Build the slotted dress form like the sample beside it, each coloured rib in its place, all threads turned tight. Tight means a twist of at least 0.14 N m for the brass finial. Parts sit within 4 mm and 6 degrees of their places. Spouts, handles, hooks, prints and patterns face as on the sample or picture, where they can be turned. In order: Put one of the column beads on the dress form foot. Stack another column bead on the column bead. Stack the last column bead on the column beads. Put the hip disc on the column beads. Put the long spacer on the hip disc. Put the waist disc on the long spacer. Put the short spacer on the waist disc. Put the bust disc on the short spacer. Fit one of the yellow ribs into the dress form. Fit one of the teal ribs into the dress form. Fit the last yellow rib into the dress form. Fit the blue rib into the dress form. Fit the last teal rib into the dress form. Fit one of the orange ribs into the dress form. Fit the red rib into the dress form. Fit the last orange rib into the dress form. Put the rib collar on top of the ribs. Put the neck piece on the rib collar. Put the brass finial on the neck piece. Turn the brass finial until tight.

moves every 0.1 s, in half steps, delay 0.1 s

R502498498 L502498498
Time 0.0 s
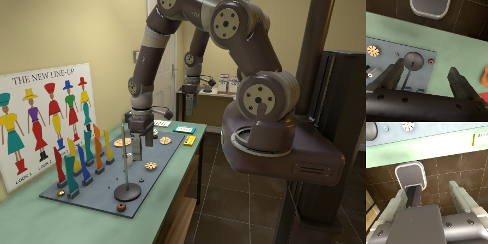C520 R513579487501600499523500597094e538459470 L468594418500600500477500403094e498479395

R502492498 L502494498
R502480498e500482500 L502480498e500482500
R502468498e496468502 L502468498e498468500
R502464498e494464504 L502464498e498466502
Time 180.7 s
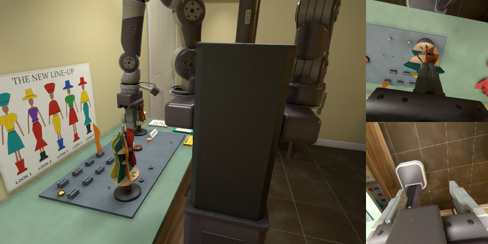C520 R633572473499600499596500473094e613456444 L455580435497600499472498404003e475454440

L500550500e440540486
L500536500e456530490
L500524500e474522495
L502516502e482516495
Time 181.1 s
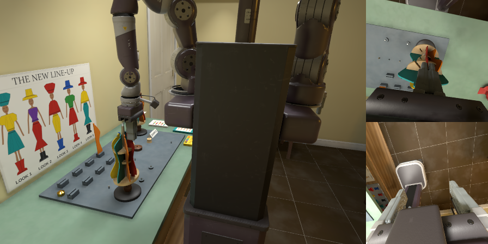C520 R633572473499600499596500473094e613455444 L455590435498600499472499404003e462463437

L502508502
L502502500
hold
hold
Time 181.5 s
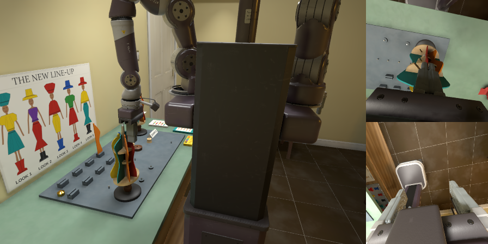C520 R633573473499600499596500473094e613455444 L455592435497600499472498404003e460465437

L500498500500500500510
L502498500500500500507
L502498500
L500488500
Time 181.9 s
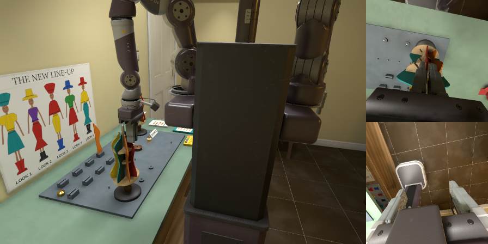C520 R633572473499600499596500473094e613455444 L455592435497600499472498404010e460465437

L500472500
L502452502
L502440506500498500500e563448518
L503450520500490500500e561460526
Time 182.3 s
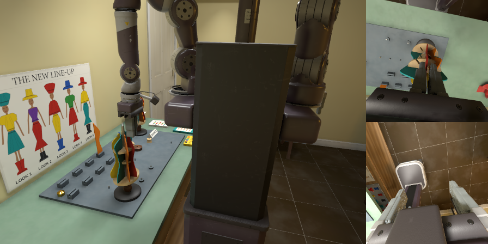C520 R633572473499600499596500473094e613455444 L455584435497600499472499404010e465460438

L505470534500482500500e541478531
Re500500500 L500492548500476498500e515496533
L490508556500470498500
L478516561500466500500
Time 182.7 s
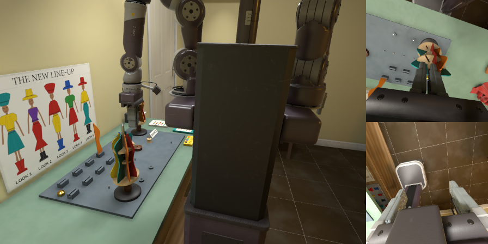C520 R633573473499600499596501473094e613456444 L455579443497600499486498401010e474455444

L466518565502462500500
L451520572502454500500
L437522580502446500522
L427522589502440500500
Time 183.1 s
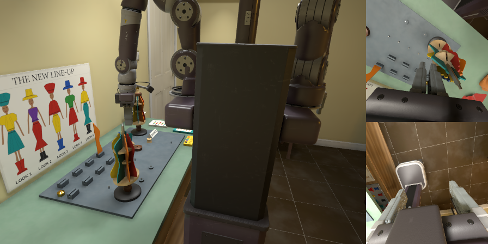C520 R633573473499600499596501473094e613456444 L446583457498600498517498401010e470459453

L419520595502438500500
L415518597502436500500
L415518597504436502500
L413518597504436502500
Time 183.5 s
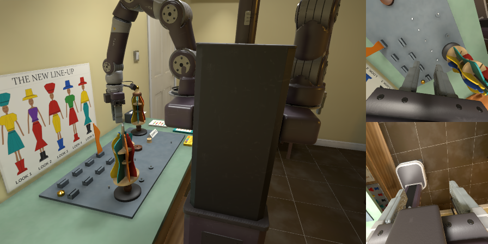C520 R633573473499600499596501473094e613456444 L428587477500600497559498419032e460467465

L413518595504438502500
L417518591504440502500
L425518585504444502500
L438518570502456502500
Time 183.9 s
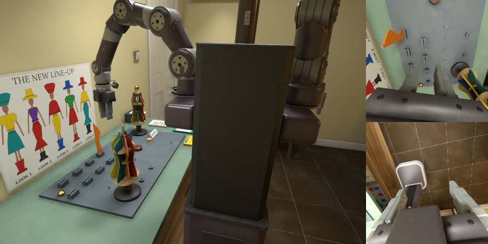C520 R633572473499600499596501473094e613456444 L410591496500600499588499453032e450479475

L450516554502468502500
L458516547502480502500
L462516543502490502500
L462522543502496502500
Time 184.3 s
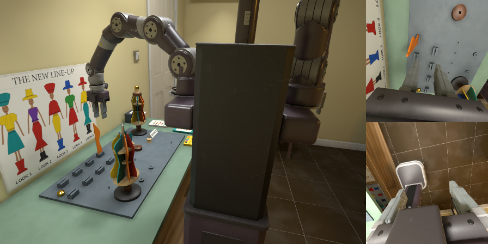C520 R633573473499600499596500473094e613456444 L399594508501600499596499472032e445490482

L465526541
L473526531
L485520519
L494510510
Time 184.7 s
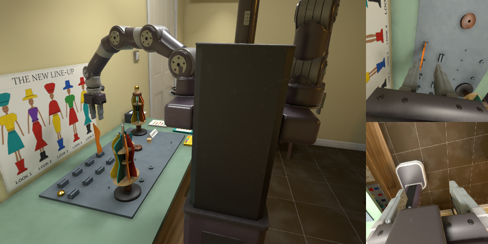C520 R633572473499600499596500473094e613456444 L392600515500600500596500473032e441501486

hold
hold
hold
L500510494
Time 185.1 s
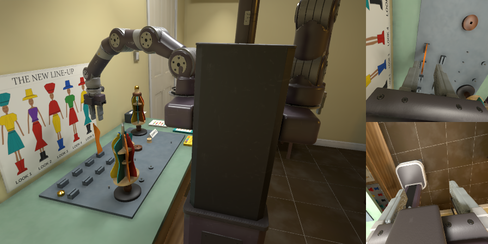C520 R633573473499600499596500473094e613456444 L392600516500600500596500473032e441504487

L500522494500498500500
L500532494
L498538496
L500536496
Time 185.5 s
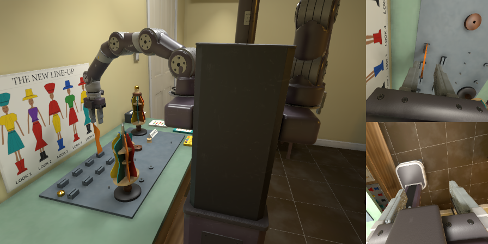C520 R633572473499600499596500473094e613456444 L392606515500600500597500474032e440507487

L502526498500500500468
L502512498
hold
hold
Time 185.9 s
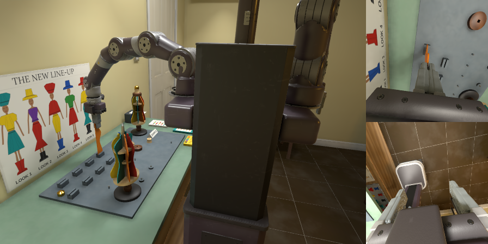C520 R633573473499600499596500473094e613456444 L392611515500600500597500474003e439512487

hold
hold
L502486500
L502470498
L512454488
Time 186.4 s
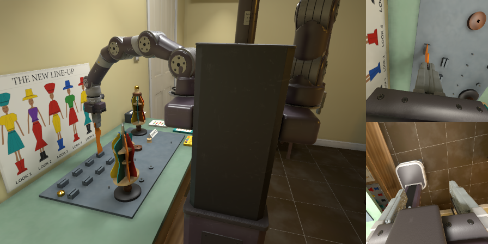C520 R633573473499600499596500473094e613456444 L392609515500600500597500474003e439511487

L527444477
L543440462
L556442450
L562446442500508498500
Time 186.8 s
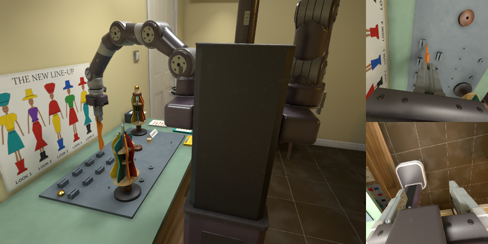C520 R633573473499600499596500473094e613456444 L398598510499600500596501474003e442497484

L566448438498518498500
L575446429498526498500
L583440421498528498500
L587438417498530498500
